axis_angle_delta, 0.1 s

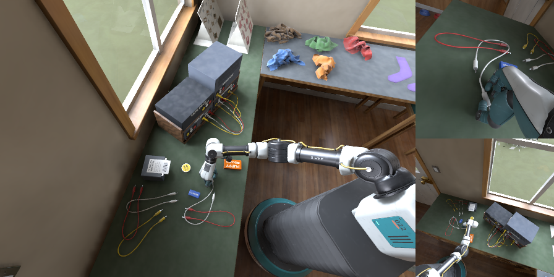R 433 -464 0, -17 26 -95, 83 56 1, 12, tips 17 28 107, 18 66 108, 6 43 74, -10 41 62, -22 40 58. Base. Camera 612 -210 1054, -22 -43 -88, -92 40 3

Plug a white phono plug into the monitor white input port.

position: 0.0 0.0 0.7; gripper: 1.2; thumb: 0.0 -0.1 0.0; index: 0.0 0.0 0.0; middle: 0.0 0.0 0.0; ring: 0.0 0.0 0.1; little: 0.0 0.0 0.0
